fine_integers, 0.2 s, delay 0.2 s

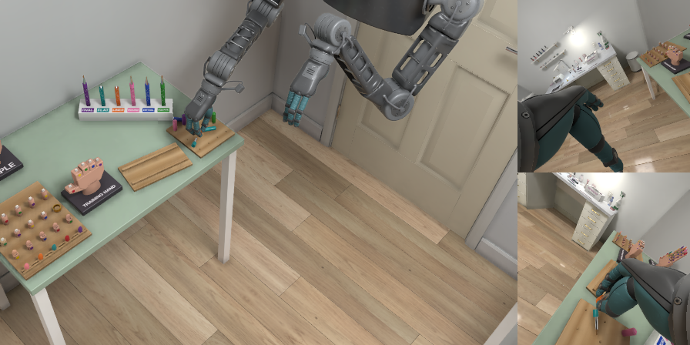R 462 -319 857, 0 1 -100, 98 -20 0, 4, tips 15 37 124, 24 56 125, 6 57 125, -10 43 55. L 459 -2 1138, 0 0 -100, -100 0 0, 96, tips 15 12 123, 21 -106 124, 4 -106 125, -13 -107 122. Base. Camera 1612 474 2301, -58 -29 -76, -52 85 7
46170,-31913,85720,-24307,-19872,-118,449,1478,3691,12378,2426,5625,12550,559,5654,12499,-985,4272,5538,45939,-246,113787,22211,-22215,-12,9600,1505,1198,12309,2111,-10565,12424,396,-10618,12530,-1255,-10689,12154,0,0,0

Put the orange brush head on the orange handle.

46314,-35983,92074,-23697,-20604,-126,0,1519,4754,12026,2263,5060,12339,553,5078,12223,-981,4200,5595,45952,-275,113795,22211,-22214,-7,9600,1504,1197,12309,2111,-10565,12424,396,-10618,12530,-1255,-10690,12154,-1,17,0
